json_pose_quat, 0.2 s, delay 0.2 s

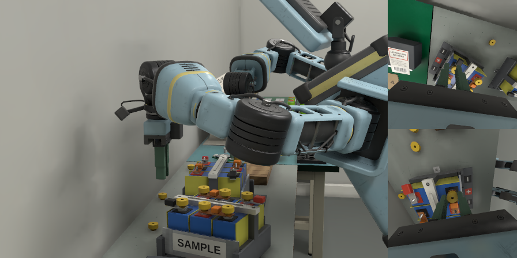R 424 -55 142, 0 0 -100, -97 -24 0, 25. L 456 404 203, 0 0 -100, 18 -98 0, 16. Base. Camera -34 1432 511, 37 -91 -18, -93 -37 -2
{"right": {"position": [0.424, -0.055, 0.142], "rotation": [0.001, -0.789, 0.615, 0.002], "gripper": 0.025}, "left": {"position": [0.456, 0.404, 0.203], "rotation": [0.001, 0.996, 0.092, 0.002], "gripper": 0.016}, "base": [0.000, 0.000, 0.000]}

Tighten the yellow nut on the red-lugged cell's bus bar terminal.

{"right": {"position": [0.424, -0.054, 0.142], "rotation": [0.000, -0.918, 0.396, 0.002], "gripper": 0.040}}
